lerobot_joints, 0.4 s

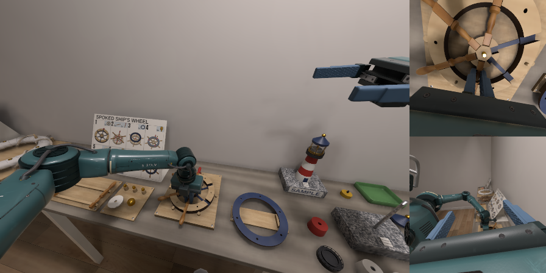R joints 48 46 14 108 -54 86 -26, 373 -246 486, 19 98 -7, 97 -18 13, 110. L joints 85 20 -103 88 -94 75 55, 468 53 27, 0 0 -100, -24 -97 0, 10. Torso joints 381. Base. Camera 119 -2 525, 86 -2 -51, -2 -100 0
{"right_j1.pos": 48.2, "right_j2.pos": 46.2, "right_j3.pos": 13.7, "right_j4.pos": 108.3, "right_j5.pos": -54.3, "right_j6.pos": 86.1, "right_j7.pos": -25.8, "right_grip.pos": 100, "left_j1.pos": 84.7, "left_j2.pos": 19.9, "left_j3.pos": -103.4, "left_j4.pos": 87.8, "left_j5.pos": -94.3, "left_j6.pos": 74.6, "left_j7.pos": 55.2, "left_grip.pos": 9, "t1.pos": 380.7, "forward.pos": 0.0, "left.pos": 0.0, "turn_left.pos": 0.0}

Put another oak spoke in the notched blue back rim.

{"right_j1.pos": 48.2, "right_j2.pos": 46.2, "right_j3.pos": 13.7, "right_j4.pos": 108.2, "right_j5.pos": -54.3, "right_j6.pos": 86.1, "right_j7.pos": -25.8, "right_grip.pos": 100, "left_j1.pos": 84.4, "left_j2.pos": 19.8, "left_j3.pos": -103.5, "left_j4.pos": 87.6, "left_j5.pos": -94.6, "left_j6.pos": 74.3, "left_j7.pos": 55.2, "left_grip.pos": 18, "t1.pos": 380.7, "forward.pos": -0.2, "left.pos": 0.2, "turn_left.pos": 0.0}
